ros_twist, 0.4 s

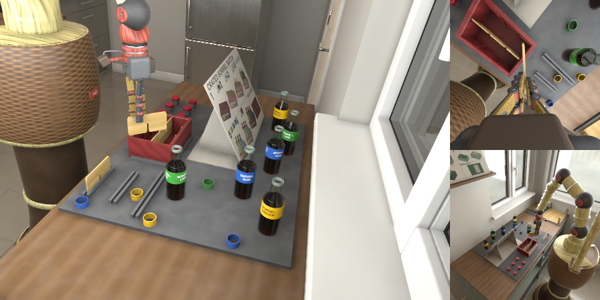R 423 -180 183, 1 -1 -100, 61 -79 1, 3. Base. Camera 747 -1034 649, -7 84 -53, 99 14 9

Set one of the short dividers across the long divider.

twist: {linear: {x: 0.005, y: 0.145, z: 0.013}, angular: {x: 0.00, y: -0.01, z: -0.72}}
gripper: {position: 0.000}
cmd_vel: {linear: {x: 0.000, y: 0.000}, angular: {z: 0.000}}
